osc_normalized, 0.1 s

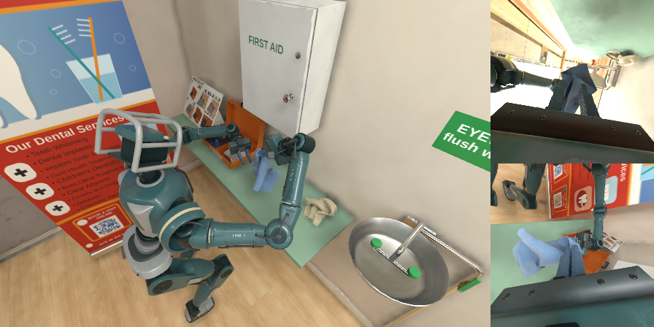R 435 -158 340, -20 77 -61, -15 59 79, 2. L 461 -8 172, -25 -92 -30, 97 -26 0, 26. Base. Camera -4 -684 935, 41 60 -69, 81 -59 -4

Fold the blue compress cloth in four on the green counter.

[0.000, 0.000, 0.000, 0.000, 0.000, 0.000, 1.00, -0.009, -0.036, 0.000, -0.007, 0.000, 0.013, 0.52, 0.000, 0.000, 0.000]
